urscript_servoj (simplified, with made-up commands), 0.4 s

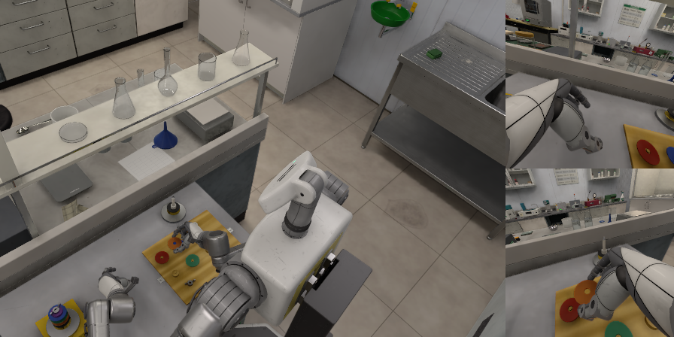R joints 9 16 -64 108 -35 -78 128, 489 6 92, 43 49 -76, 75 -66 0, 35, tips 12 12 134, 16 78 135, 7 48 72, -11 45 64. L joints 6 58 -33 107 -148 24 -98, 520 232 98, 22 -68 -70, -95 -31 0, 45, tips 12 -9 134, 16 -93 136, 7 -47 81, -11 -43 72. Torso joints 896. Camera -155 612 1523, 35 -58 -74, -77 -63 13
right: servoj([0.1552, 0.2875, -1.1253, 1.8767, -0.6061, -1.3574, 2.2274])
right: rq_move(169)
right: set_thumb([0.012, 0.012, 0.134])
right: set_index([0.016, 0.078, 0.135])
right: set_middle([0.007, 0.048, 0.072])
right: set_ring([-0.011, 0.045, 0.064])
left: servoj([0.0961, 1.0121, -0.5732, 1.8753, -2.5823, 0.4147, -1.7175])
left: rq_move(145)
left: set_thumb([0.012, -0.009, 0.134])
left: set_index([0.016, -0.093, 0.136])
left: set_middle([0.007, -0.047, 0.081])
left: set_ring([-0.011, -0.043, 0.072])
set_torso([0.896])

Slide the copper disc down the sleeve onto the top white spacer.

right: servoj([0.2376, 0.3821, -0.9838, 1.9182, -0.4398, -1.3347, 2.1679])
right: rq_move(207)
right: set_thumb([0.011, 0.019, 0.134])
right: set_index([0.017, 0.073, 0.135])
right: set_ring([-0.011, 0.045, 0.065])
left: servoj([0.0950, 1.0130, -0.5728, 1.8758, -2.5822, 0.4138, -1.7173])
left: rq_move(146)
